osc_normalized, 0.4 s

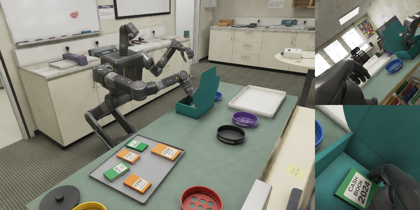R 605 100 20, 0 0 -100, 100 1 0, 86, tips 15 -4 125, 21 97 126, 4 97 126, -13 98 121, -28 97 106. L 272 534 205, 54 -20 -82, -77 28 -57, 45, tips 15 -17 124, 21 -77 125, 4 -77 125, -12 -78 122, -28 -80 109. Base. Camera 1223 -1036 654, -58 69 -43, 78 63 -3

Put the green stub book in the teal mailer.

[-0.002, -0.001, 0.118, 0.000, 0.000, 0.000, -0.79, 0.000, 0.000, 0.000, 0.000, 0.000, 0.000, 0.000, 0.000, 0.000, 0.000, 0.000, 0.000, 0.000, 0.000, 0.000, 0.000, 0.000, 0.000, 0.000, 0.000, 0.000, 0.06, 0.000, 0.000, 0.000, 0.000, 0.000, 0.000, 0.000, 0.000, 0.000, 0.000, 0.000, 0.000, 0.000, 0.000, 0.000, 0.000, 0.000, 0.000]
